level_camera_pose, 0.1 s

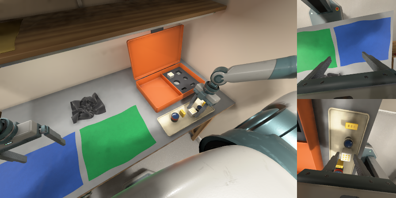R 270 631 397, -23 97 -13, 49 0 -87, 58. L -418 514 139, 0 100 0, -88 0 -47, 128. Base. Head -28 52. Camera 1473, 0 79 61, 100 0 0
R567658349477597487549500413058 L395628285500600500412500453128 B500500500 E500500

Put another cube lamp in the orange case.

R567658349477597488549501413054 L395629285
